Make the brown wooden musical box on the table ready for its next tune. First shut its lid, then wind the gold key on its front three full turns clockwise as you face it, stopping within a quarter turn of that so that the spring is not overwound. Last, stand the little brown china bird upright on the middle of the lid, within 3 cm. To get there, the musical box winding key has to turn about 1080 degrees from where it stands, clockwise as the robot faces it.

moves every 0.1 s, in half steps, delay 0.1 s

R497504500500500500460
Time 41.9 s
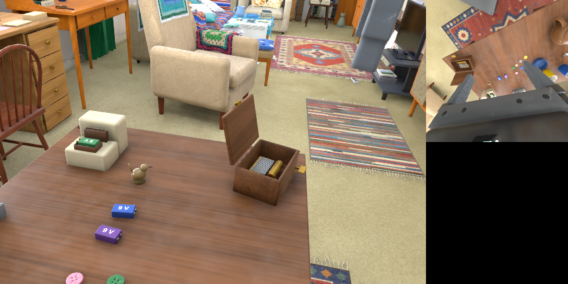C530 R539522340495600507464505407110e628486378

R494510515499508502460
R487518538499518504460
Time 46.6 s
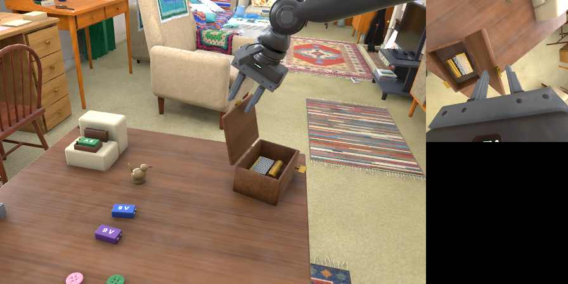C530 R520584438468593517418463544038e624498388

R553504472508500516500
R561510467510500520500
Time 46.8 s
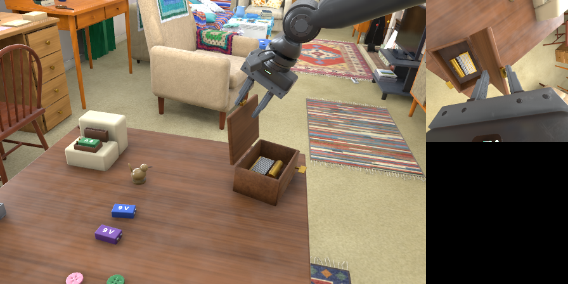C530 R525584435463591519420458543039e629494387

R562518469514500525500
R560524469516500529500
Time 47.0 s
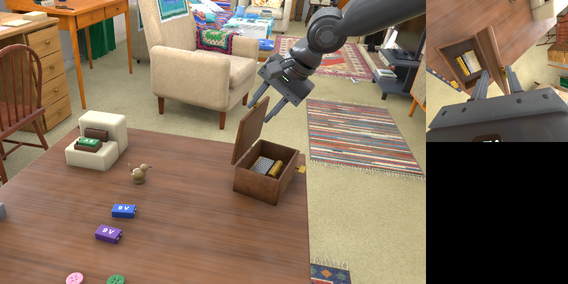C530 R532585432455586524424449541038e636489382

R554532470518500530500
R550540469515500533500e478454435
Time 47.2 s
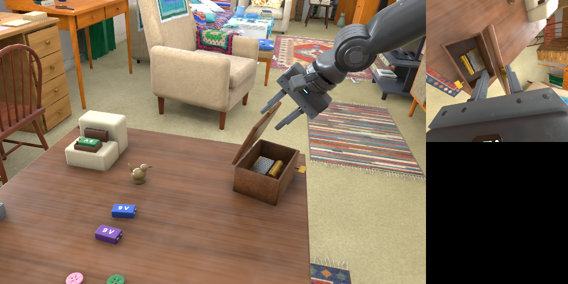C530 R539588428446579529430438537038e640482376

R543544472517498535500e491486479
R541554485520502534500e520522534
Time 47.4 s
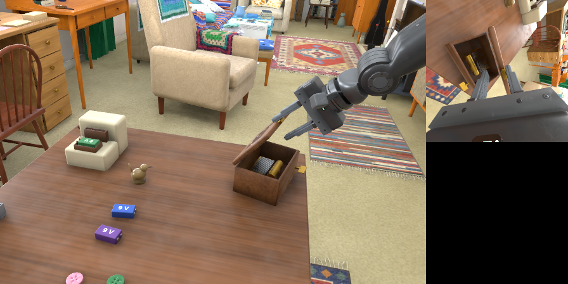C530 R544591425436569533439428533038e636477367

R534558490519502531500e533544566
R524552490516502526500e536552573
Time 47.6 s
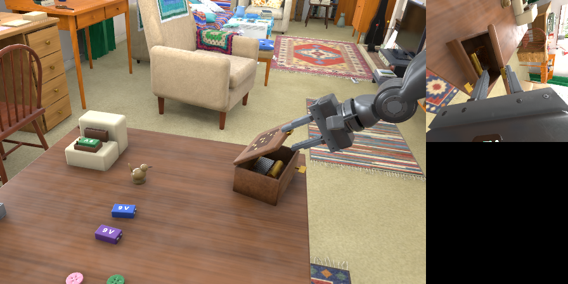C530 R548597423428558537448419527038e636478369

R514540491512500521500e538552567
R508530496508500516500e534544552
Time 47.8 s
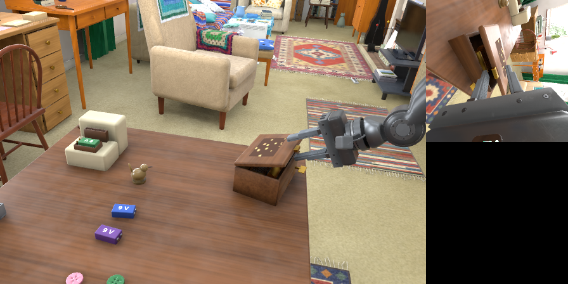C530 R551602422423549540456413523038e639484377

R504522498506500509500e532534538
R498516499504500505500e529528528
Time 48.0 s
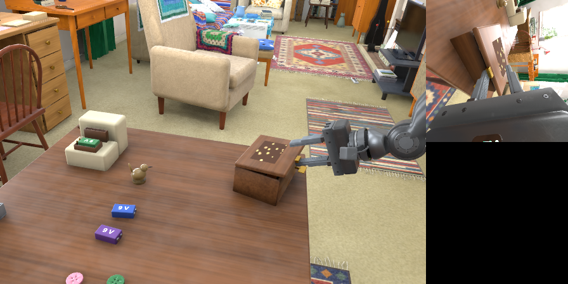C530 R552605421421544542461410521038e642489383

R499514502502500504500e530524524
R497514500502500504500e529522521
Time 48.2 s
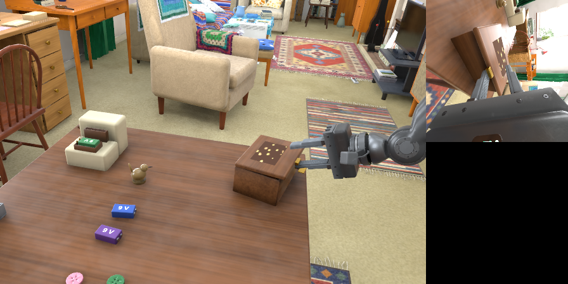C530 R552606421420542542463409520038e644492386

R498512499e529520518
R498514499e527518517
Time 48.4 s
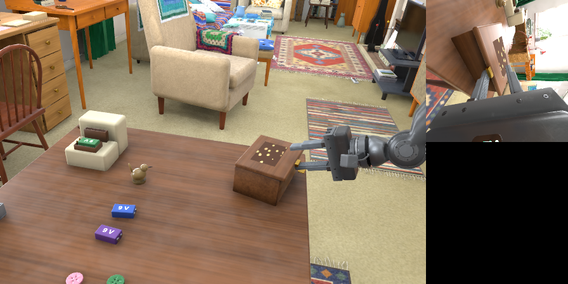C530 R552607421419541543464409519038e645494389

R497512500e525516513
Re520510507
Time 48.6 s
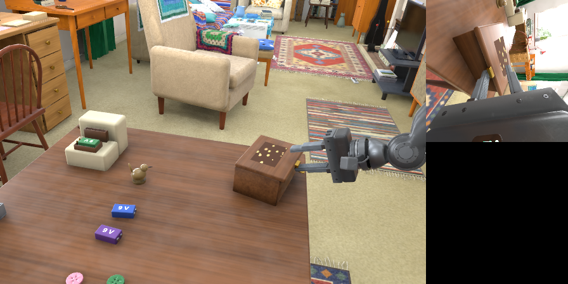C530 R552608421419541543464409519038e647496390

hold
R497504500
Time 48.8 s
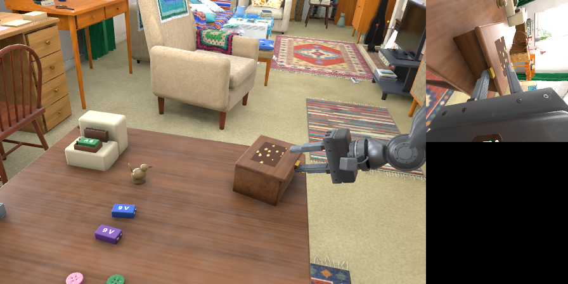C530 R552608421419541543464409519038e648497391

hold
R506508499500500500488
R525514493498498496500e548510505
R544526495496496492500e577520509
